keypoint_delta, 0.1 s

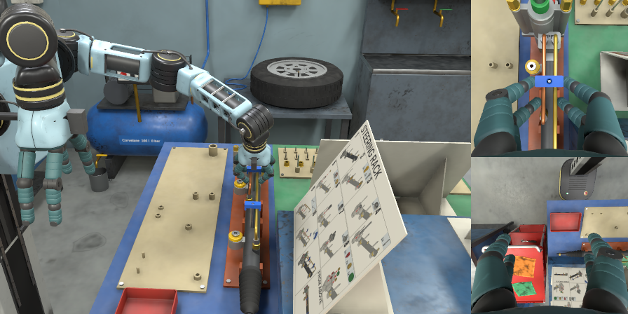R -252 347 547, 0 100 0, 6 0 100, 112, tips 19 -66 131, 19 66 131, -19 66 131, -19 -66 131. L 51 625 1061, 2 90 44, 100 0 -5, 36, tips 19 25 131, 19 -26 131, -19 -20 130, -19 19 130. Base. Camera 757, 0 47 88, 100 0 0

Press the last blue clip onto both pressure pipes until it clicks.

R500500500500500500500500500 L500503499486500501516501499t500495499i500508498m500501500r500498500 B500500500
